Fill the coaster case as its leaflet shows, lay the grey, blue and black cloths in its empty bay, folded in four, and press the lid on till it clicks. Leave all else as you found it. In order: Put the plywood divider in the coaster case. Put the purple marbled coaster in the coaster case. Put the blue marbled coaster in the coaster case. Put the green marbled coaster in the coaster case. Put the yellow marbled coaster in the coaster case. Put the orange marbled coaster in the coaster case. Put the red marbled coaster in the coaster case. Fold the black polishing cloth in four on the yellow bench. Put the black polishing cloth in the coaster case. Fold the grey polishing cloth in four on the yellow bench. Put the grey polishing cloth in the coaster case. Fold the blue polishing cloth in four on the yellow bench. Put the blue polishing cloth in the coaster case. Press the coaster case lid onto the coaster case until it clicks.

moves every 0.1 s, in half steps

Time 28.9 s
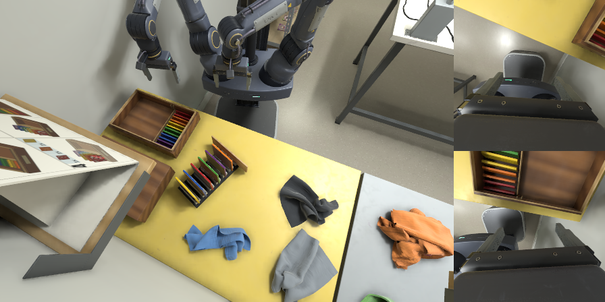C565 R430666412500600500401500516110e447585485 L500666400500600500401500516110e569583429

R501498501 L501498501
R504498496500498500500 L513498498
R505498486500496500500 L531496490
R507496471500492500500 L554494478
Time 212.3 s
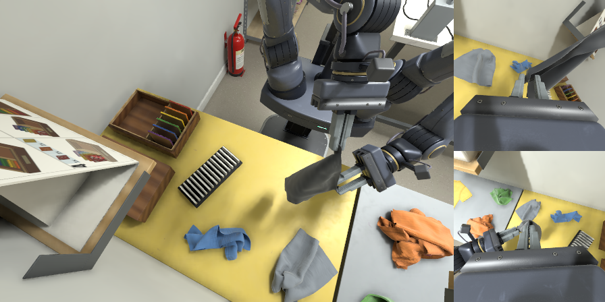C565 R552598299499576436400500502002e522559409 L567640290414530460450445567020e652561349

hold
L499500501
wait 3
L500498503500500500480
hold
hold
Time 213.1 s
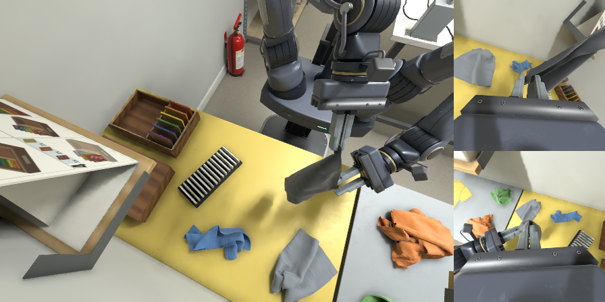C565 R552598299499576436400500502002e522559409 L566641289414530460450445567020e651562348

hold
hold
hold
hold
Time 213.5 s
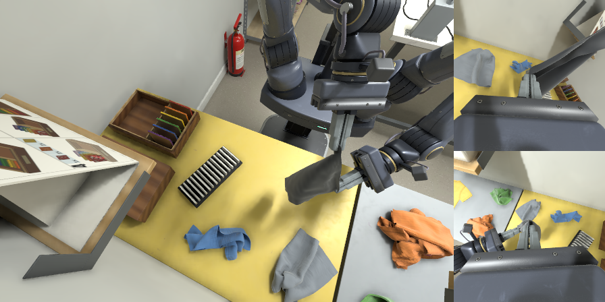C565 R552598299499577436400500502002e522559409 L566640289414530460450445567002e651562348

hold
hold
hold
R498502506501496501500 L502498504497504497500
R496506510504492501500 L504496504494510495500
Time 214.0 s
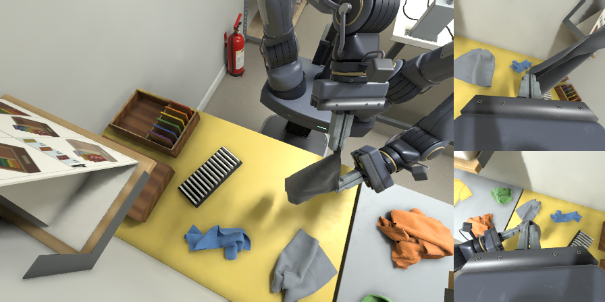C565 R552599299500577436400500500002e522559409 L566640290413531461450447569002e651562348

R494512516507486501500 L507494507490516491500
R491514522509482502500 L509494508488520489500
R490514523510480504500 L510494509487520488500
R490514523510480504500 L512494508487522488500
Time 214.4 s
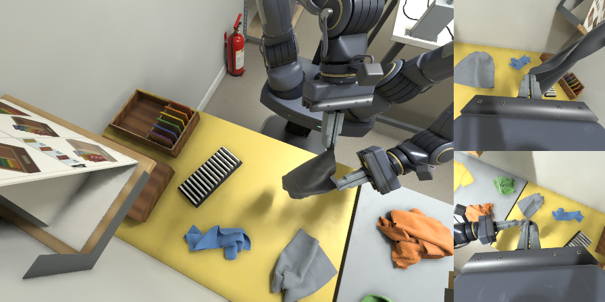C565 R550602303506581442401498487002e520560411 L568639291411535470457457579002e653561350

R490516523511480502500 L510494509487522488500
R490516523511480502500 L510494509487522488500
R490514523510480504500 L510494509487522488500
R490514523510478504500 L513494509487522488500
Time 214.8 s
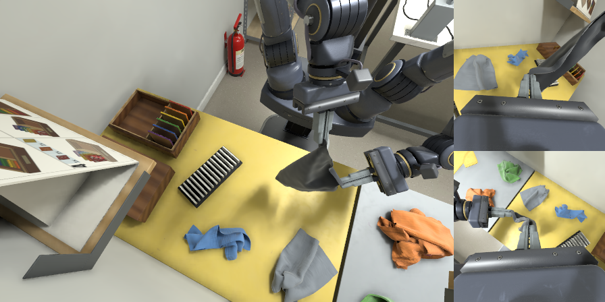C565 R548605307512585448403498475002e518560412 L570639292410540480465466588002e654561351

R490514523510478504500 L513496509488522487500
R490516523510478504500 L512494508488522487500
R490516523510480504500 L512494508487522488500
R489516525511480502500 L513494509487522488500
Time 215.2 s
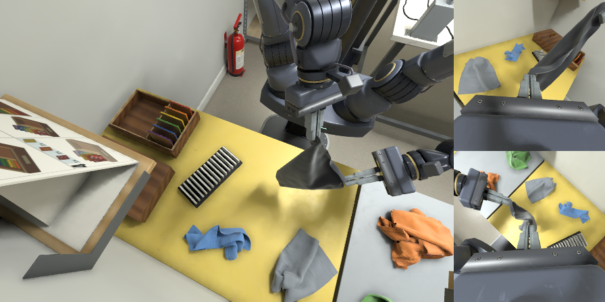C565 R546609312517589458409498459002e516560412 L573638294412547491479479595002e655561352

R489514525511478502500 L513494509487524488500
R490514523510478504500 L512496508487524488500
R490516523510480504500 L512496508487522488500
R492516525510480504500 L512494508487520488500
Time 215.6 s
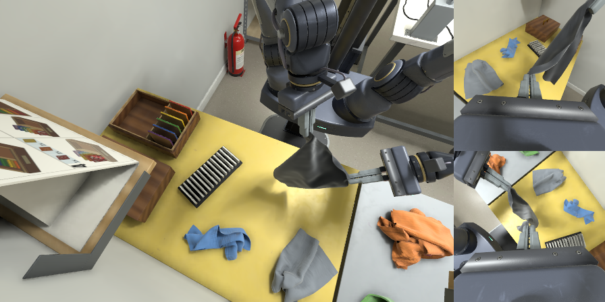C565 R543612316521592468416500445002e515561412 L575637295416554500493489599002e655561352

R492518527510480506500 L513494509487522488500
R493518529509482511500 L513494509488522487500
R495520527509482511500 L513496509488522487500
R495518527509482511500 L513494509488522489500
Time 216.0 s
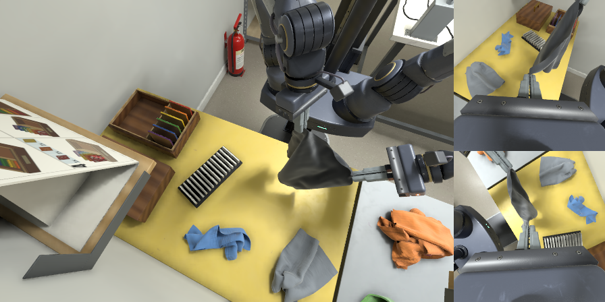C565 R542616321518596477424499435002e515561412 L578636296422562507508498600002e655561353

R495520527509482511500 L512492516489520485500
R495520530509480511500 L513490525490520481500
R495518530509480511500 L511486533492518479500
R493518529509480511500 L511486533494516479500
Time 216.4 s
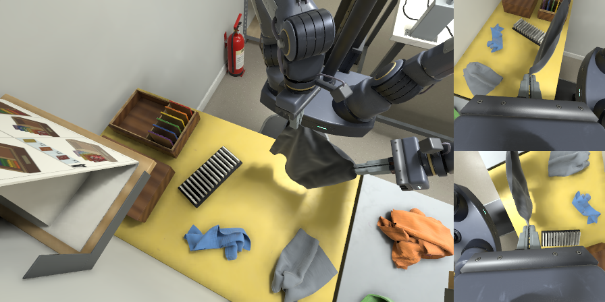C565 R541620327513598485434498425002e515561412 L580634301432572513521502598002e656560355

R495518527509482511500 L511486533494516479500
R495520527509482511500 L512484535493516478500
R495520527509482511500 L512484535493516478500
R493518529509480511500 L512484535493516478500
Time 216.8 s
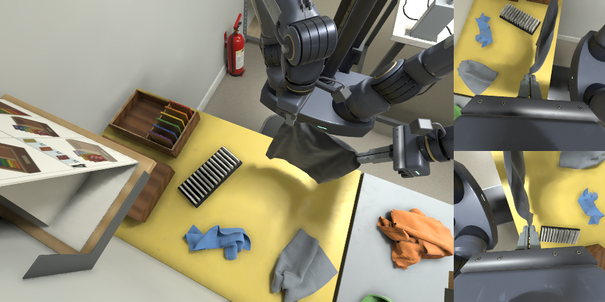C565 R539624332507600493445498417002e515561412 L583631308446583516532502595002e657560359

R492518527509480511500 L513486533493516478500
R493518526509482511500 L512486532493516478500
R496514523506486508500 L510488528495514482500
R497510516505490507500 L508490521496510486500
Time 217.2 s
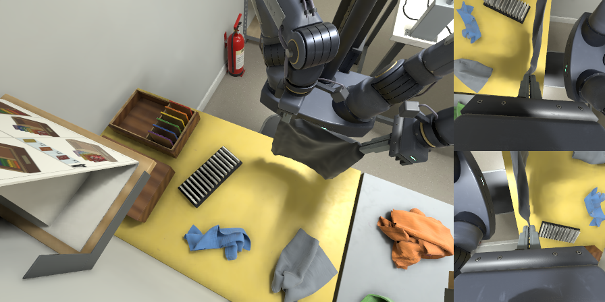C565 R538628337501600499455500411002e515561412 L585629314460590517542501591002e659560361

R498504509503494503500 L505494512498506493500
hold
R500500503
hold
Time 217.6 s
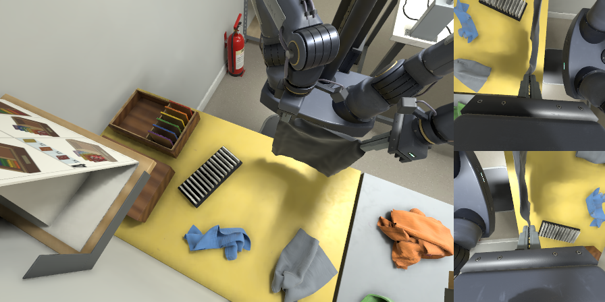C565 R538629337500600500457500410002e515561412 L585628314462591518543500590002e659560361

hold
hold
hold
hold
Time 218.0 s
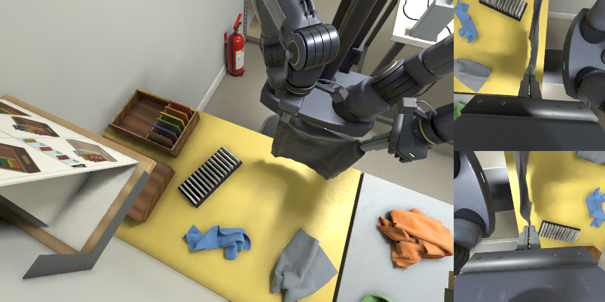C565 R538629337500600500457500410002e515561412 L585628314462591518543500590002e659560361

hold
hold
hold
hold
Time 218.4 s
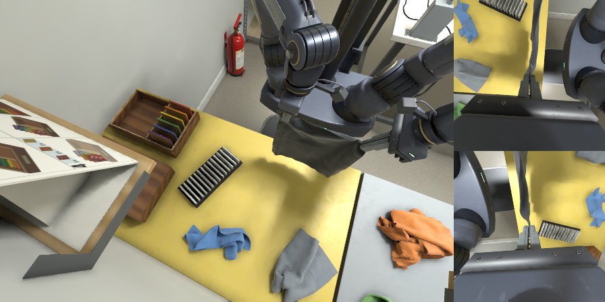C565 R538629337500600500457500410002e515561412 L585628314462591518543500590002e659560361

hold
hold
hold
hold
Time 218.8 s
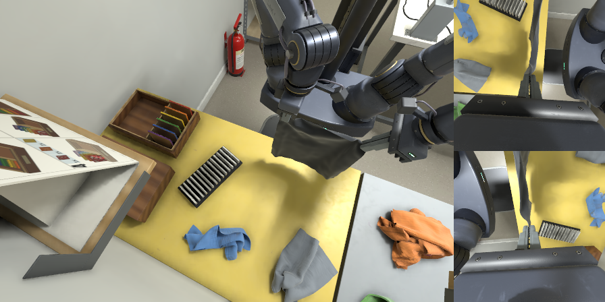C565 R538629337500600500457500410002e515561412 L585628314462591518543500590002e659560361

hold
hold
hold
hold
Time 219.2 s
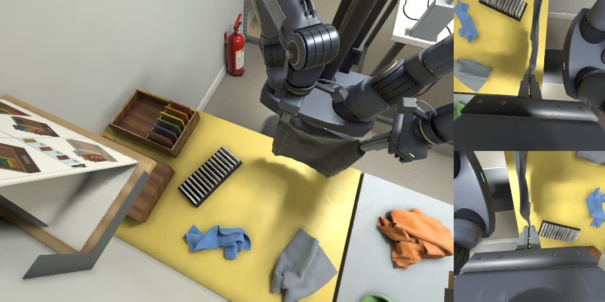C565 R538629337500600500457500410002e515561412 L585628314462591518543500590002e659560361

hold
hold
hold
R504498511 L504500511
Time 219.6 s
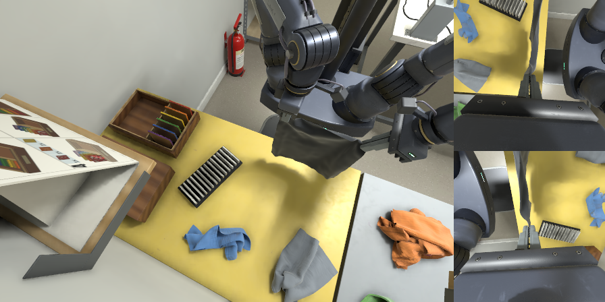C565 R538629338500600500457500410002e515561412 L585628314462591518543500590002e659560361

R510500522 L510500522
R515500535 L518500534
R518500543 L524498540
R520500547 L525500544501500501500
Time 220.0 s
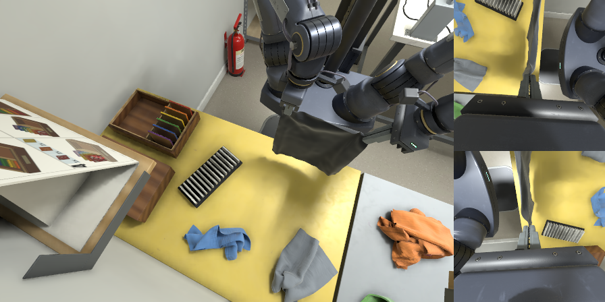C565 R541629345500600500457500410002e516560417 L589629321462591517543501590002e663560366

R520500550 L527500545
R519500548 L527500545
R519500548 L527502545
R518504546 L524506542
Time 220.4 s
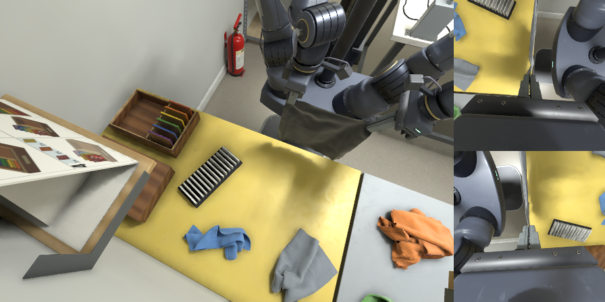C565 R545629354500600500457500410002e517560426 L594629330461591518543500590002e670562374

R517512541 L521510540
R516522536 L518520537
R515532532499500501500 L515530532
R508540521 L511540521
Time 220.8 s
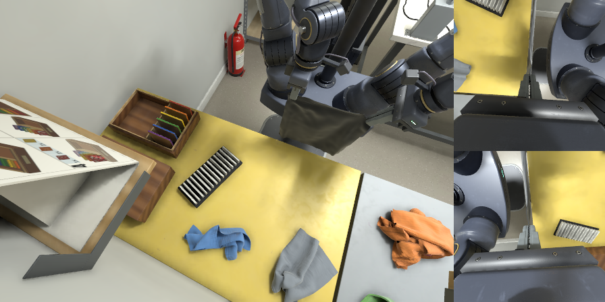C565 R548635361500600499456499410002e519560432 L598634337461591518543500590002e675564379

R504546511 L505546510
R500548503 L501548501
R499548501 L500548500
R499548501 L501548501
